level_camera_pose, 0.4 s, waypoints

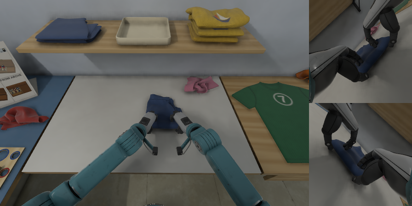R 99 581 357, -13 93 33, -32 -36 88, 38, tips 15 21 125, 22 73 126, 4 74 125. L -11 580 356, 13 93 34, -31 36 -88, 38, tips 15 -21 125, 21 -74 125, 4 -74 125. Base. Head 0 50. Camera 606, 0 76 65, 100 0 0
R525645339487593533468464588038t500500500i500500500m500500500 L497645339513593534469536412038t500500500i500500500m500500500 B500500500 E500500

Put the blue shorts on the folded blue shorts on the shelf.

R525646340486592537468460586023t500507500i500491500m500492500 L497645341514591538469540414024t500493500i500508500m500508500 E500499
